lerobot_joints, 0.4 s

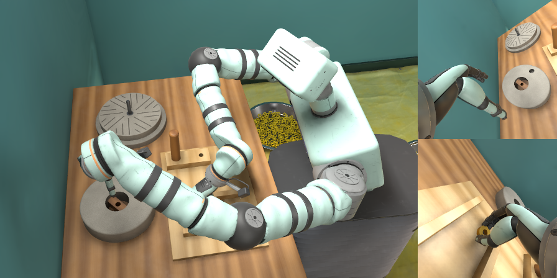R joints 131 21 -89 103 96 -93 131, 467 147 24, 0 0 -100, 97 23 0, 21, tips 13 20 105, 17 53 105, 3 55 105. L joints 124 58 -62 53 141 -103 7, 685 198 256, 0 0 -100, -60 80 0, 80, tips 13 7 104, 18 -86 105, 3 -85 105. Torso joints 79. Base. Camera 501 785 1012, -6 -67 -74, -100 9 0
{"right_j1.pos": 131.1, "right_j2.pos": 20.8, "right_j3.pos": -89.0, "right_j4.pos": 102.9, "right_j5.pos": 95.5, "right_j6.pos": -92.6, "right_j7.pos": 131.1, "right_grip.pos": 26, "right_thumb_x.pos": 12.9, "right_thumb_y.pos": 20.4, "right_thumb_z.pos": 104.5, "right_index_x.pos": 17.3, "right_index_y.pos": 53.0, "right_index_z.pos": 105.0, "right_middle_x.pos": 3.2, "right_middle_y.pos": 55.1, "right_middle_z.pos": 105.3, "left_j1.pos": 123.6, "left_j2.pos": 58.4, "left_j3.pos": -62.1, "left_j4.pos": 52.9, "left_j5.pos": 141.0, "left_j6.pos": -103.3, "left_j7.pos": 7.5, "left_grip.pos": 99, "left_thumb_x.pos": 12.8, "left_thumb_y.pos": 6.9, "left_thumb_z.pos": 104.3, "left_index_x.pos": 17.7, "left_index_y.pos": -85.7, "left_index_z.pos": 105.3, "left_middle_x.pos": 3.3, "left_middle_y.pos": -85.4, "left_middle_z.pos": 105.4, "t1.pos": 79.1, "forward.pos": 0.0, "left.pos": 0.0, "turn_left.pos": 0.0}

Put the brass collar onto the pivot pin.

{"right_j1.pos": 131.6, "right_j2.pos": 21.0, "right_j3.pos": -88.7, "right_j4.pos": 102.9, "right_j5.pos": 96.1, "right_j6.pos": -92.8, "right_j7.pos": 130.9, "right_grip.pos": 8, "right_thumb_x.pos": 12.9, "right_thumb_y.pos": 31.4, "right_thumb_z.pos": 101.5, "right_index_x.pos": 17.2, "right_index_y.pos": 47.4, "right_index_z.pos": 103.3, "right_middle_x.pos": 3.3, "right_middle_y.pos": 50.5, "right_middle_z.pos": 103.7, "left_j1.pos": 123.6, "left_j2.pos": 58.4, "left_j3.pos": -62.1, "left_j4.pos": 52.9, "left_j5.pos": 141.0, "left_j6.pos": -103.3, "left_j7.pos": 7.5, "left_grip.pos": 99, "left_thumb_x.pos": 13.0, "left_thumb_y.pos": 6.0, "left_thumb_z.pos": 104.5, "left_index_x.pos": 17.7, "left_index_y.pos": -85.6, "left_index_z.pos": 105.4, "left_middle_x.pos": 3.2, "left_middle_y.pos": -85.1, "left_middle_z.pos": 105.4, "t1.pos": 79.1, "forward.pos": 0.0, "left.pos": 0.0, "turn_left.pos": 0.0}
